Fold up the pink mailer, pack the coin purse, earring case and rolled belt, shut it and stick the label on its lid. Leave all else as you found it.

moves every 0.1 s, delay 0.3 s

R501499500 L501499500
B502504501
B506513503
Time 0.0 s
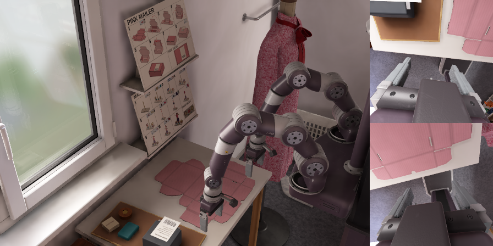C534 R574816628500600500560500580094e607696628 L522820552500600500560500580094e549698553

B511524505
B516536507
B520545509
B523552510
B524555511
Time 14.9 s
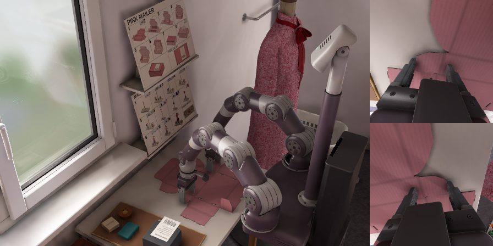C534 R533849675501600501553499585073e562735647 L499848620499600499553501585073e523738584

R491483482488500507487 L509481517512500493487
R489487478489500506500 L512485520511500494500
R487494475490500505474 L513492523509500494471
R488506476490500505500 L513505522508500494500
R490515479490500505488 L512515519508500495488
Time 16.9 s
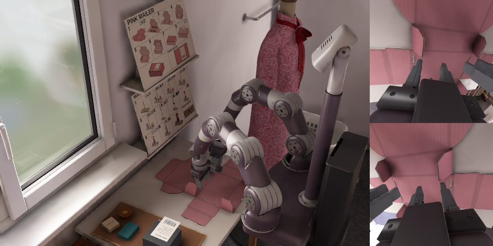C534 R535837653487597481544523587047e567722641 L519835626512597519559477577051e530724580

R496499479502471510504 L516494479502532505506
R496499480502471510500 L516494479502532505500
R496499480502471510504 L516495479501532506507
R496500479502471511500 L516495480501532506500
R496500479502471511503 L515495480501532505506
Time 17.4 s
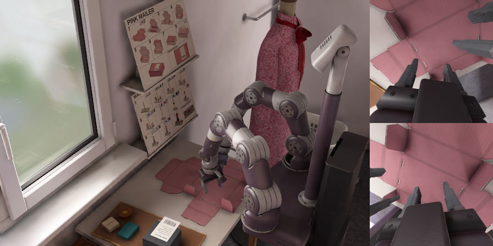C534 R534838642481596478491521597054e570721635 L529833615511598515594485532063e536717576

R496499479502471510500 L515495480501532505500
R496500480503471510504 L515495480501531505504
R497502480502471511500 L513496482501527504500
R498506482502473510500 L511496487501521503500
R498517488501482507500 L506498492500512502500
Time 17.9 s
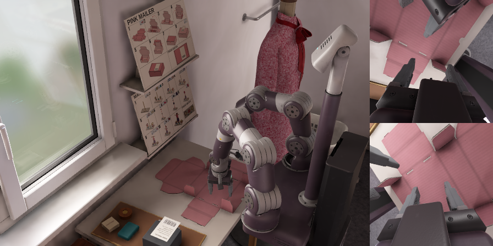C534 R531838632478593470442512581061e572724629 L536831605508599512597495477076e543712570

R499527494500493503500
R500527498
R501521499501500500500
R501511500 L501499499
R501506499
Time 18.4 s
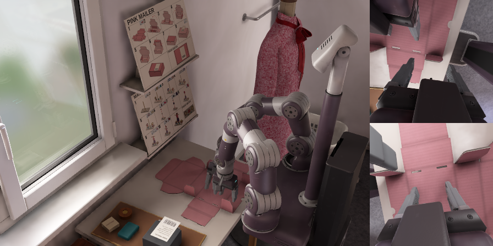C534 R530847624478590463415500552065e571732627 L540829600506599510585500447080e547710566

hold
hold
hold
L503518499e497514511
L505535499e497526517
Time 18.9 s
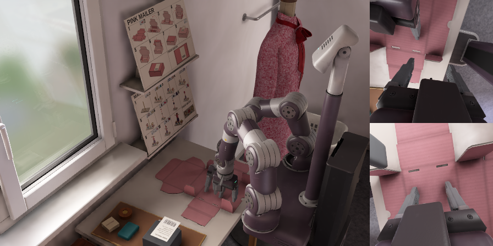C534 R530850624478591464415500552065e569736628 L541829599506599510585500447080e546710566

L502533500
L499522501
L495510503
L492499504
L491492505
